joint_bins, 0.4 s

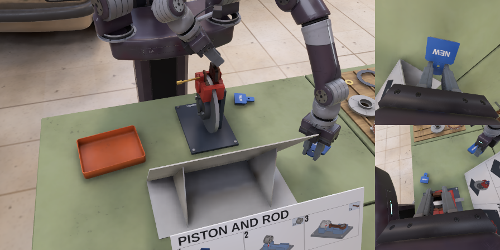R joints -28 -4 31 123 80 34 50, 298 75 1095, 3 64 -77, 100 -5 0, 24. L joints 12 57 18 66 -1 34 -74, 568 300 890, 10 3 -99, 88 46 10, 24. Torso joints 779. Base. Camera 1021 -254 1619, -66 22 -72, 30 95 2

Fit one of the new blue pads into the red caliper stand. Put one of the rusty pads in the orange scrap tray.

147 126 81 136 47 149 206 1 117 35 161 209 95 59 164 0 128 128 128 128
